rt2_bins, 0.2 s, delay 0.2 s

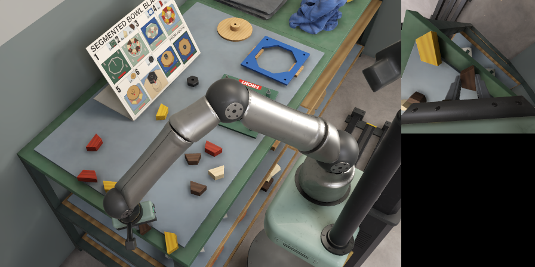R 419 392 32, 0 -25 -97, 71 69 -17, 29. Camera -18 739 1162, 34 -50 -80, -84 -55 -1

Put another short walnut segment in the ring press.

0 128 127 138 129 128 129 214
